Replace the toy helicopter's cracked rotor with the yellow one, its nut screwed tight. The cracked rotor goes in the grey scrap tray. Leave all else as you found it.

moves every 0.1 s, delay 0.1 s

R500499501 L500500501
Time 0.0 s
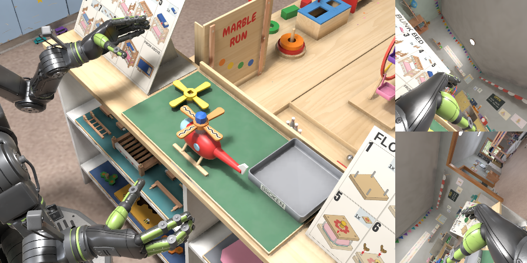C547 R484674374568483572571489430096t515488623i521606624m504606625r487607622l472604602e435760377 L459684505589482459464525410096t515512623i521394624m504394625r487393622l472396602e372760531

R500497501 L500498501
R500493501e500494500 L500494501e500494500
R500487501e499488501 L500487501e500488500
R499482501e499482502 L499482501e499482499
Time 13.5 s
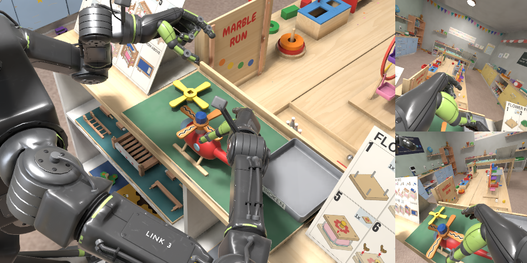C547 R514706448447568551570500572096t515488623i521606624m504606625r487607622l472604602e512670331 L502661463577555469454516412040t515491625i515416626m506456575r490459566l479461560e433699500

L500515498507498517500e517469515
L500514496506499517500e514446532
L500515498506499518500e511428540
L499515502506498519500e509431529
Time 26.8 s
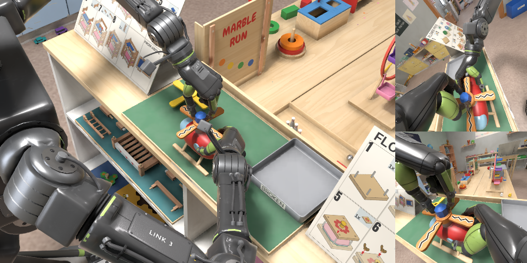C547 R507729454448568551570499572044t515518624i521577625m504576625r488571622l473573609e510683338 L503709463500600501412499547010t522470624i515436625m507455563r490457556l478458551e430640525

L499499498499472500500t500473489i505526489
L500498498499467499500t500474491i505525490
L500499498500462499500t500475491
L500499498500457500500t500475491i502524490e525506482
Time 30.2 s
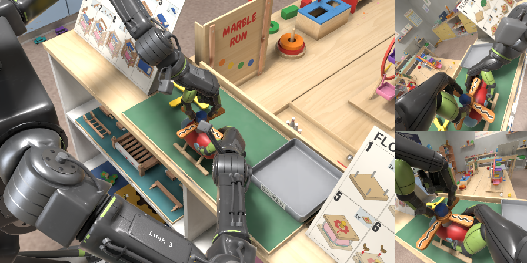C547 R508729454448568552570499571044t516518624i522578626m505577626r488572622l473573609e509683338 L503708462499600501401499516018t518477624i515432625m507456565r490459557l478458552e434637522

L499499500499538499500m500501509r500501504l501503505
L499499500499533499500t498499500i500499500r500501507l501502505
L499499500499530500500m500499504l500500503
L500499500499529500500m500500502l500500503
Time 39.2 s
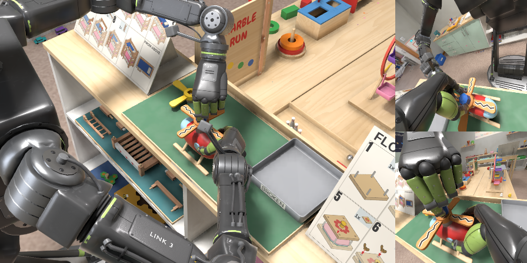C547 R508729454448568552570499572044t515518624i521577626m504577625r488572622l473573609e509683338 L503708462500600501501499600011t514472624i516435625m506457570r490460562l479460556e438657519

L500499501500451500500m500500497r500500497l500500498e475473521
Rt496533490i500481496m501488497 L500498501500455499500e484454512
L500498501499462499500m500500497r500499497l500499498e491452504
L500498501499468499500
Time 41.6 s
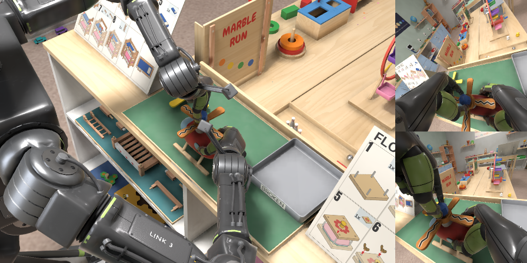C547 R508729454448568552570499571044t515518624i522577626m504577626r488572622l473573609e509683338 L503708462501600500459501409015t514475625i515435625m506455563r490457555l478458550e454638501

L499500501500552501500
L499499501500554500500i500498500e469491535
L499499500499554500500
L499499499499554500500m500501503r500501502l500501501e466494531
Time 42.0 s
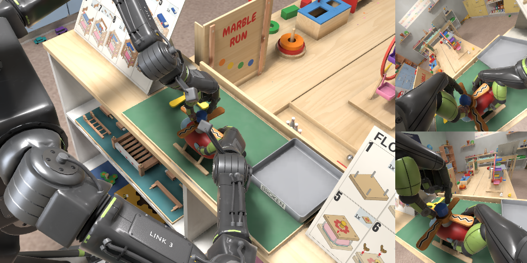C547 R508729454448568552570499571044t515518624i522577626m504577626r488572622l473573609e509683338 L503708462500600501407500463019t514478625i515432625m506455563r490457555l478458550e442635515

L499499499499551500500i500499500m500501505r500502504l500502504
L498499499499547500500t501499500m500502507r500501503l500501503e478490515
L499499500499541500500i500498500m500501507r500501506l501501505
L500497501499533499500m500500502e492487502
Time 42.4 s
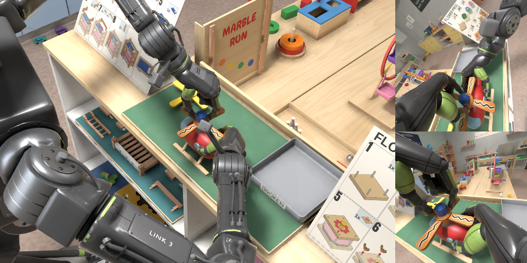C547 R508729454448568552570499571044t515518624i522577626m504577626r488572622l473573609e509683338 L503708462499600501405499530018t514477625i515431625m506457570r490459560l478460554e433631522

L500498500499528499500m500500502r500501503l500500502
L500498500499526499500m500500502r500500502l500500502
L501499500499527500500m500500502r500500502e497528509
L500499499499530500500m500500502e497549512
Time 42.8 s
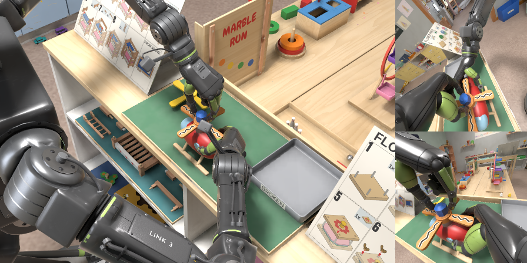C547 R508729454448568552570499571044t515518624i522577626m504577625r488572622l473573609e509683338 L503708462499600501428499569018t515477625i515430625m506457572r490459564l478460558e431633523

L498500499499532500500m500500502r500500502l500500502e500551507
Re499503500 L498499500500535499500e506548498
L498500499500542500500e516544488
L499499500500549500500l501501501
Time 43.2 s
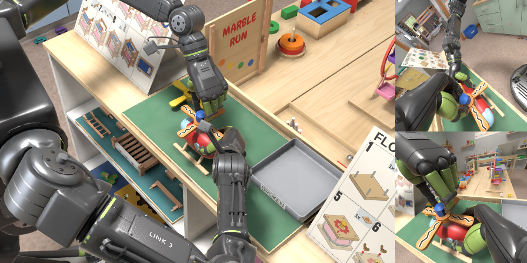C547 R508729454448568552570499571044t515518624i522577626m504577626r488572622l473573609e509683338 L503708462500600501468499595018t515477625i515430625m507457574r490459566l478460559e434654523

L499500499500553500500
Rt497533491 L498499499500548500500
L498499499500528500500
hold
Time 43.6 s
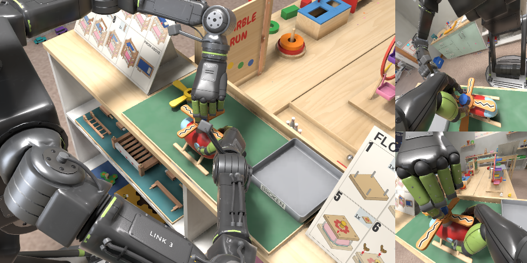C547 R508729454448568552570499572044t515518624i522577626m504577626r488572622l473573609e509683338 L503708462500600500530501595018t515477625i515430625m507457574r490460566l479461560e445658512

hold
hold
L500499500t501494500i500503501
hold
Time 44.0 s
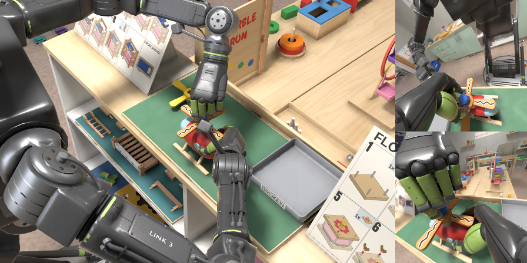C547 R508729454448568552570499572044t515518624i522577626m504577626r488572622l473573609e509683338 L503708462500600500530500595017t515476625i515430625m507457574r490460566l479461560e446658512

Lt500495500i499504500
Lt500500499i500507500
L499500500500499500500i500507500e499496501
L499500500500496500500t500495499i500504499
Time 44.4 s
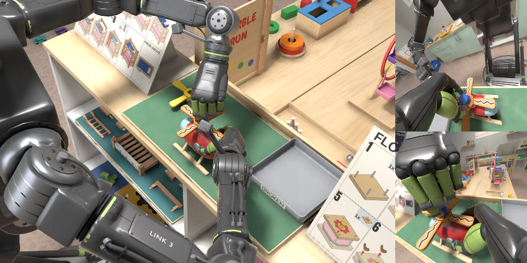C547 R508729454448568552570499572044t515518624i522577626m504577626r488572622l473573609e509683338 L503708462500600500530500596014t515475624i515435626m507457574r490460566l479461560e446657512

L499499501500491500500t501486497i502509496m500499498r500500498l500499498
L499499501500483499500t502480495i503515494m500500497r500500497l500500497
L499499501500466499500t502479494i503518494l501500497
L499498501500452500500m500500497r500500497l501500497e470492527
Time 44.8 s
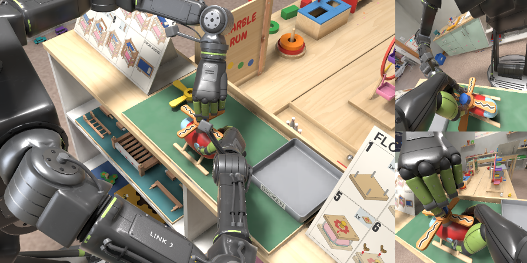C547 R508729454448568552570499572044t515518624i522577626m504577626r488572622l473573609e509683338 L503708462500600501501499600011t514472624i516435625m507457572r490460563l479461557e440657518

L499498501500452500500m500500497r500500497e473479523
Re500500501 L500498500499457499500t503481494m500500497l500500498e482461515
L500498500499461499500m500500497r500500497l500500498e488452507
L500498500499466500500
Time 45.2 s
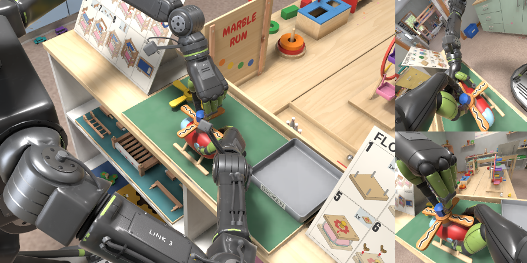C547 R508729454448568551570499572044t515518624i522577626m504577626r488572622l473573609e509683338 L503708462500600501440499580011t514472624i516435625m507457568r491460560l479461555e431642525

L500498500499471500500m500500497r499500497l500499498
L500498500500473500500e503468491
L500499500500473500500t503481494m500500497r500499498l500499498
L499499500500470500500
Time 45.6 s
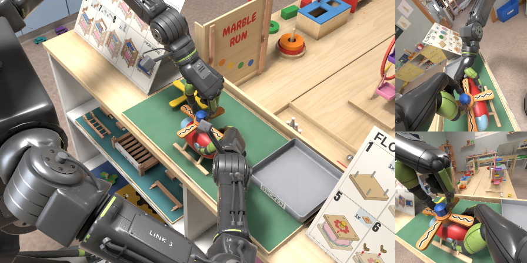C547 R508729454448568551570499572044t515518624i522577626m504577626r488572622l473573609e510683338 L503708462500600500413499549011t515472624i516436625m507457565r490460558l479460552e432630522

L499499500500467500500
L500499500500465500500m500499499r499499499l500499499
L500499500500460500500e517506489
L500499500501451500500
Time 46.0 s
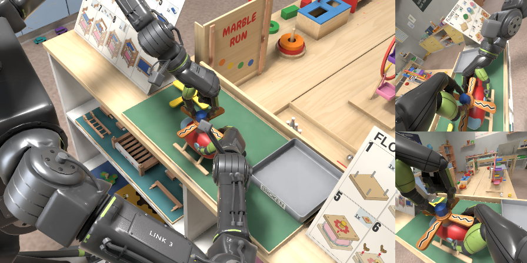C547 R508729454448568551570499572044t515518624i522577626m504577626r488572622l473573609e510683338 L503708462500600500400500500011t515472624i516436625m507456563r490458556l478459551e435631520

Rt498533490i498481496 L500499500501444500500m500499499r500498499e535504469
L500499501501441500500
L500499501501441500500e535509462
L499499501501441500500
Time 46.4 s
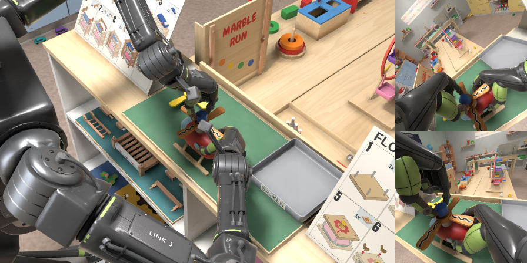C547 R508729454448568551570499572044t515518624i521578625m504577626r488572622l473573609e510683338 L503708462501600499441500419013t513473624i516437625m507455562r490457556l478459551e449634506

L499499500501452501500t505479495i502515495e523512470
L499499500501474501500
L499499501
Lt507480494
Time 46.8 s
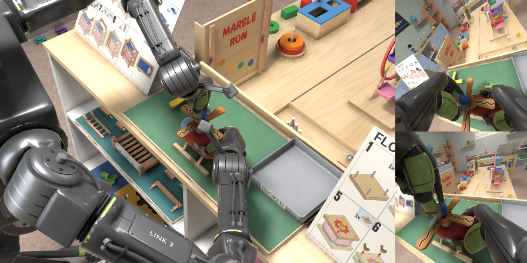C547 R508729454448568552570499572044t515518624i521578625m504577626r488572622l473573609e510683338 L503708462501600500471500404012t513473625i515436625m507455562r490457556l478459551e455637498

hold
L499499500500500500500
hold
hold
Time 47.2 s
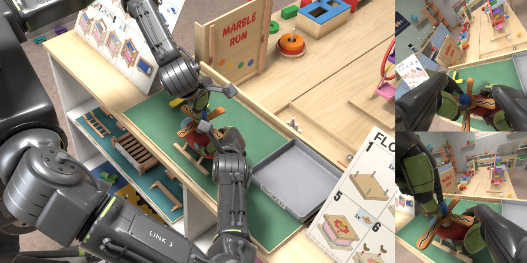C547 R508729454448568552570499572044t515518624i520578625m504577626r488572622l473573609e510683338 L502708462501600500470501404012t514473624i515436625m507455562r490457556l478459551e455637498

hold
Lt504487497i502511497
L499500501500503501500t501497499i500503499
L500500502500523501500t500502500i500498500
L500499502500545501500t500504500i500496500e480488526
L499499501500556501500t500503500i500496500
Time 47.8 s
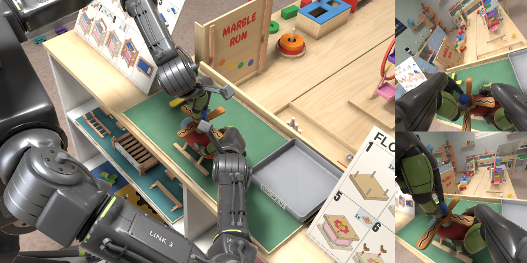C547 R508729454448568552570499572044t515518624i520577625m504577626r488572622l473573609e510683338 L503708462501600500449501414016t515475625i515434625m507455562r490457556l478459551e451634504

L499499501499558501500
L499499500499559500500t500501500e464496536
L498499500499558500500m500501503r500501502l500501501
L499499500499549499500m500501505r500502504l500500503
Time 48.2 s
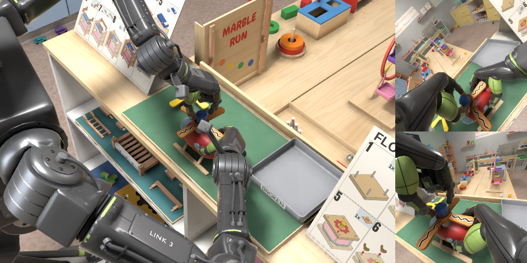C547 R508729454448568552570499572044t515518624i520577625m504577626r488572622l473573609e510683338 L503708462499600501400499492020t514478625i515431625m507455563r490457556l478459551e437632518

L499499501499539499500t500499500m500502507r500501503l500501503e483489510
L499499500500534500500i500499500m500501507r500502506l501502506
L500498500500532500500m500500503r500501505
L501498501499528500500m499500502r500500504l500500503
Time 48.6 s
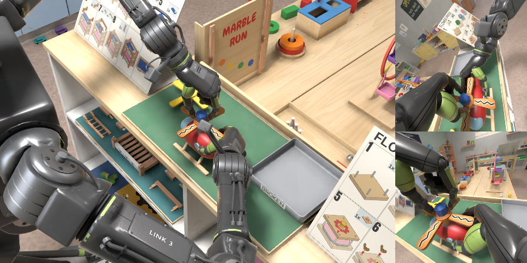C547 R508729454448568552570499572044t515518624i520577625m504577626r488572622l473573609e510683338 L503708462499600501408499539018t515477625i515430625m507457570r490459561l478461556e433627520

L501498501499526499500m499500502r500500502l500500502e495518509
L499499500499526499500r500500502e495536513
L498500499499528500500m500500502e497543511
L499499499500533500500m500500502r500500502l501500501e504552504
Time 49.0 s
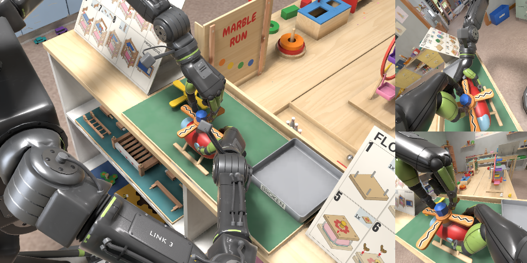C547 R508729455448568552570499572044t515518624i520577625m504577626r488572622l473573609e510683338 L503708462500600500430500571018t515477625i515429625m506457572r490459565l478461559e431638524

L499500499500540500500e508558497
L498500500499537500500e512549490
L498500499499521500500m500499501
hold
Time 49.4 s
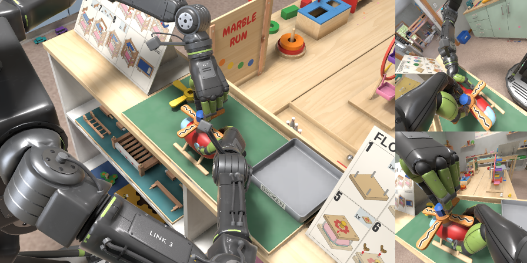C547 R508729454448568551570499572044t515518624i520577625m504577626r488572622l473573609e509683338 L503708462500600499473501596018t515477625i515429625m506457574r490459566l479461559e435657522

hold
hold
L499499501t500494500i500505500
hold
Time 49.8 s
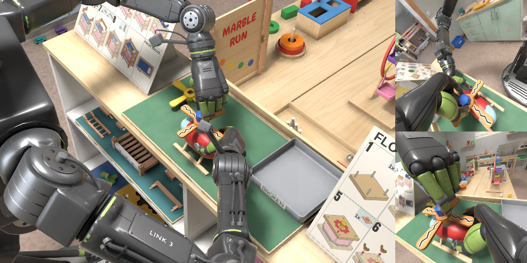C547 R508729454448568552570499572044t515518624i520577625m504577626r488572622l473573609e509683338 L503708462500600500475500597018t515476625i515430625m506456574r490459566l479461559e435657522

Li500505500
Lt500501500i500505500
L499499500501498500500t500497499i500502499
L499499500501496500500t501490498i501508498m500500499r500500499l500500499
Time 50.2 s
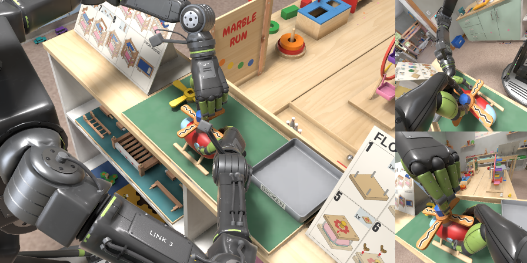C547 R508729454448568552570499572044t515518624i520577625m504577626r488572622l473573609e510683338 L503708462500600500474500597014t514474625i515434626m506456574r490459566l479461559e435656522

L499499500500491499500t502482495i502513496m500500497r500500497l500500497
L499499500499484499500t503479494i503518495
L499499501500475500500m500500497r500500497e489485509
L499499501500468500500t503480494i502517494m500500497r500500497l501499498
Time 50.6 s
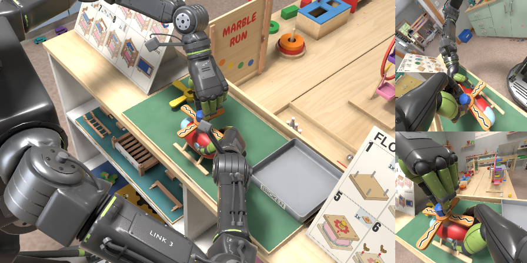C547 R508729455448568552570499572044t515518624i520577625m504577626r488572622l473573609e509683338 L503708462500600500452500588011t514472624i516435625m506456571r490459563l479461557e431653525

L499499500500465500500m500500497l501499498
L499499500500465500500m500500497r500500497l501499498e495477503
L499499500500466500500m500500497r500500497l500500498
L499499500500466500500
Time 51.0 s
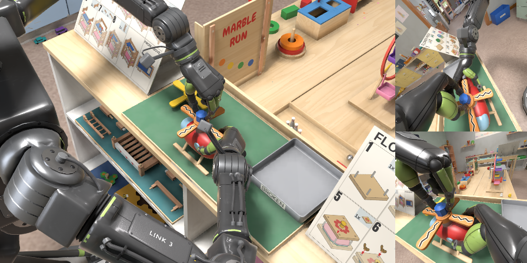C547 R508729454448568552570499572044t515518624i520577625m504577626r488572622l473573609e510683338 L503708462500600501416500554011t514472624i515435625m506456568r490459560l479460554e429645526

L499500500500463501500m500500497r500499497l500500498
L499499500500459500500
L499499500500455500500m500500497l500499498
L499500501501450500500e528504480
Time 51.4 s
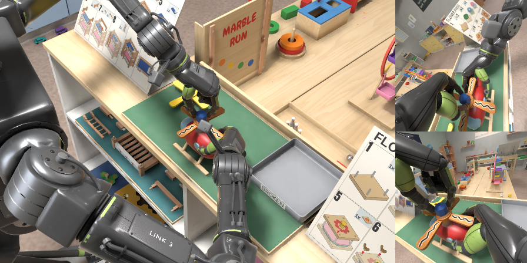C547 R508729455448568551570499572044t515518624i520577625m504577626r488572622l473573609e510683338 L503708462500600500401500488011t514472624i515435625m506456564r490459557l479459552e434646523

L499500501501446500500m500499498r499499499
L499500500501445501500e538506465
L499500501501444501500
Re499502501 L499500501501444501500e533499460
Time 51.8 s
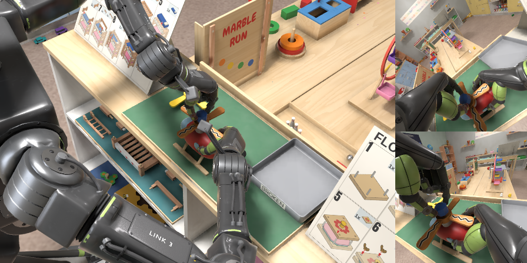C547 R508729455448568552570499572044t515518624i520577625m504577626r488572622l473573609e509682338 L503708462501600499440500420012t514472624i515436625m506455563r490458556l478459551e448648510

L498500501501451501500e527486463
L498499501501471501500
Rt497533490i500481496r500496499 Le505494492
hold
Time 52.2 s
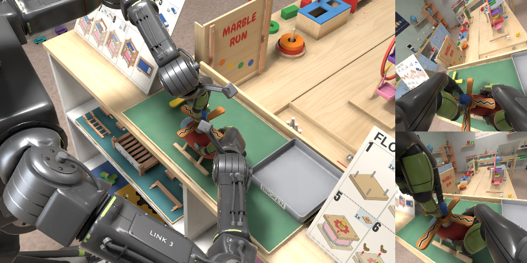C547 R508729454448568552570499572044t515518624i521578625m504577626r488572622l473573609e509682339 L502708462500600500471500404012t514472624i515436625m506455563r490458556l478459551e455644501

hold
L499500501t503487496i502511497
L499500501500503500500t500497499i500503499
L499500501500521500500t500501500i500498500
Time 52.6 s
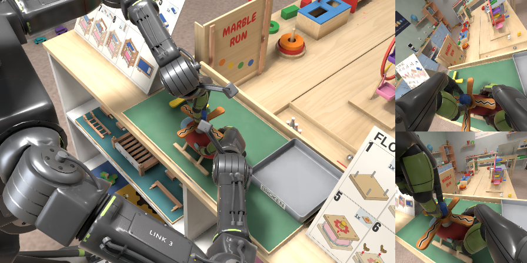C547 R508729454448568552570499572044t515518624i521578625m504577626r488572622l473573609e509682338 L502708462500600500469500405013t514473624i515435625m506455563r490458556l478459551e455644501

L500500501500541500500t500503500i500496500
L500499501500551500500t500503500e474489532
L499499501500554500500
L499499500499554500500i500501500e466492533
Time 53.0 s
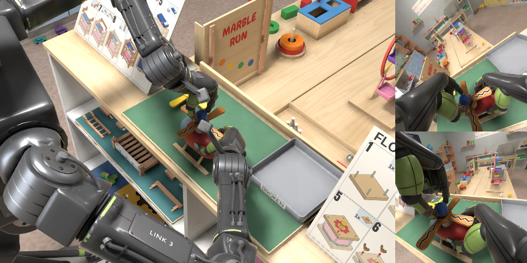C547 R508729454448568552570499572044t515519624i521578625m504577626r488572622l473573609e509683338 L503708462500600501416500446018t514477624i515432625m506455563r490458556l478459551e445640513

L499498500499553500500t500501500i500501500m500501502r500501502l500501502
L499498500499550500500t501500500i500499500m500501506l500501503
L499499500499547500500m500500507r500501506e477488515
L500499500499542500500m500500506r500501505l501501505
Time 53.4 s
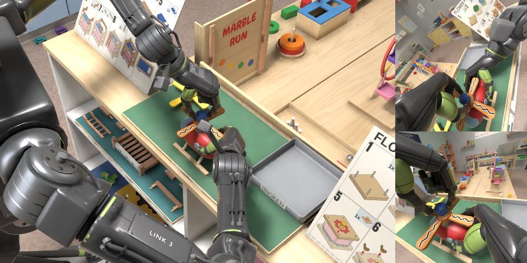C547 R508729455448568552570499572044t515518624i521577625m504577626r488572622l473573609e509683338 L503708462499600501401499517018t514477624i515431625m506456568r490459559l478460554e433637523

L500497500499535499500i500499501m500500505r500500503
L500497500498531499500m500501504r500500502l501501504
L500498500499530500500r500500502
L501499500499531500500m500500502l500500502e499527505
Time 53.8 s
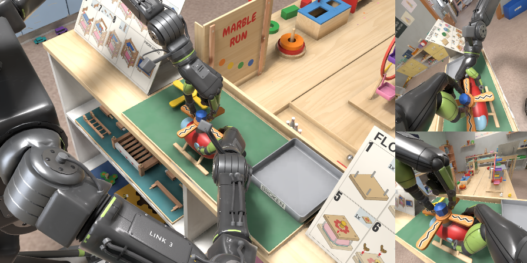C547 R508729454448568552570499572044t515518624i521577625m504577626r488572622l473573609e509683338 L503707462499600501421499561018t515477624i515430626m507457573r490459564l479461558e430636524

L500499499499532499500r500500502e503539503
L498500499499533499500r500500502e505542498
L498499499500540499500e514543490
L498501499500548500500
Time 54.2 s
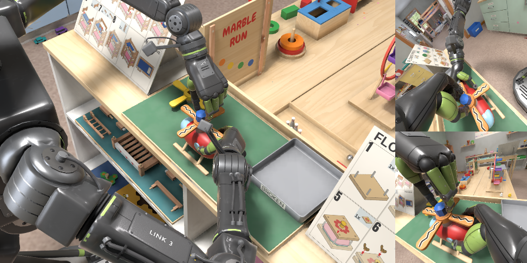C547 R508729454448568551570499572044t515519624i521578625m504577626r488572622l473573609e509683338 L503707462500600500470500595018t515477624i515430626m507457574r490460566l478461560e433653524

L499499500500552500500
L499499499500552500500
L499498499500536500500
L499498499501515500500
